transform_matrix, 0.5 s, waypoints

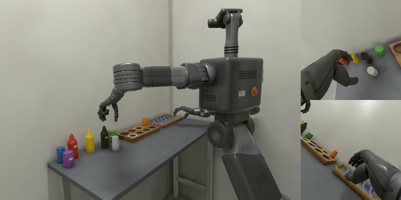R 492 -84 93, 55 54 -64, 45 45 77, 31, tips 15 24 124, 21 70 125, 4 70 125, -12 71 122, -28 73 109. L 379 497 194, 0 0 -100, -78 -63 0, 58, tips 15 -10 124, 24 -83 125, 7 -83 125, -10 -40 65, -21 -39 60. Base. Camera -572 827 448, 84 -53 -16, -54 -84 -3
right matrix: -0.704 0.447 0.552 0.492 0.710 0.453 0.539 -0.084 -0.009 0.772 -0.636 0.093; gripper: 0.031; thumb: 0.015 0.024 0.124; index: 0.021 0.070 0.125; middle: 0.004 0.070 0.125; ring: -0.012 0.071 0.122; little: -0.028 0.073 0.109
left matrix: 0.630 -0.777 -0.002 0.379 -0.777 -0.630 -0.002 0.497 0.001 0.003 -1.000 0.194; gripper: 0.058; thumb: 0.015 -0.010 0.124; index: 0.024 -0.083 0.125; middle: 0.007 -0.083 0.125; ring: -0.010 -0.040 0.065; little: -0.021 -0.039 0.060
base: 0.000 0.000 0.000

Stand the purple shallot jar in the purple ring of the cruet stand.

right matrix: -0.703 0.447 0.552 0.492 0.711 0.453 0.538 -0.084 -0.009 0.771 -0.637 0.093; thumb: 0.015 0.023 0.124; middle: 0.004 0.071 0.125
left matrix: 0.799 -0.601 -0.003 0.340 -0.601 -0.799 -0.003 0.677 -0.001 0.004 -1.000 0.177; middle: 0.006 -0.083 0.125
